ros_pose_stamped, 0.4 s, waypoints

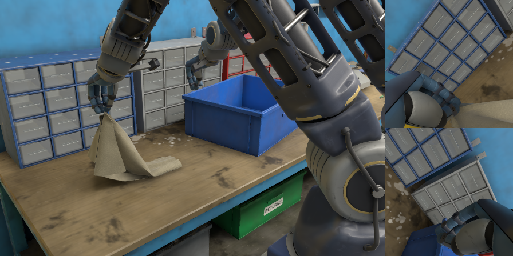R 784 -68 1121, 17 -19 -97, 98 -3 18, 0, tips 12 39 103, 19 44 106, 3 43 105, -10 42 102. L 767 232 1122, 10 -2 -99, -99 -6 -10, 0, tips 12 -41 101, 17 -46 104, 3 -45 103, -10 -43 102. Camera 27 586 1393, 71 -60 -38, -65 -76 0
right_pose: {position: {x: 0.7843, y: -0.0680, z: 1.1213}, orientation: {x: 0.717, y: 0.685, z: -0.003, w: 0.129}}
right_gripper: {position: 0.0000}
right_thumb: {thumb_x: 0.0115, thumb_y: 0.0393, thumb_z: 0.1027}
right_index: {index_x: 0.0187, index_y: 0.0441, index_z: 0.1058}
right_middle: {middle_x: 0.0027, middle_y: 0.0429, middle_z: 0.1055}
right_ring: {ring_x: -0.0105, ring_y: 0.0422, ring_z: 0.1017}
left_pose: {position: {x: 0.7668, y: 0.2324, z: 1.1220}, orientation: {x: -0.727, y: 0.685, z: -0.044, w: 0.027}}
left_gripper: {position: 0.0000}
left_thumb: {thumb_x: 0.0119, thumb_y: -0.0413, thumb_z: 0.1006}
left_index: {index_x: 0.0172, index_y: -0.0458, index_z: 0.1043}
left_middle: {middle_x: 0.0032, middle_y: -0.0451, middle_z: 0.1035}
left_ring: {ring_x: -0.0103, ring_y: -0.0430, ring_z: 0.1019}

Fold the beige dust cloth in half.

right_pose: {position: {x: 0.7843, y: -0.0679, z: 1.1211}, orientation: {x: 0.717, y: 0.685, z: -0.003, w: 0.129}}
right_thumb: {thumb_x: 0.0124, thumb_y: 0.0397, thumb_z: 0.1024}
right_index: {index_x: 0.0182, index_y: 0.0415, index_z: 0.1049}
right_middle: {middle_x: 0.0031, middle_y: 0.0413, middle_z: 0.1051}
right_ring: {ring_x: -0.0105, ring_y: 0.0423, ring_z: 0.1017}
left_pose: {position: {x: 0.7668, y: 0.2324, z: 1.1219}, orientation: {x: -0.727, y: 0.685, z: -0.044, w: 0.027}}
left_thumb: {thumb_x: 0.0142, thumb_y: -0.0490, thumb_z: 0.0968}
left_index: {index_x: 0.0168, index_y: -0.0376, index_z: 0.1010}
left_middle: {middle_x: 0.0034, middle_y: -0.0430, middle_z: 0.1025}
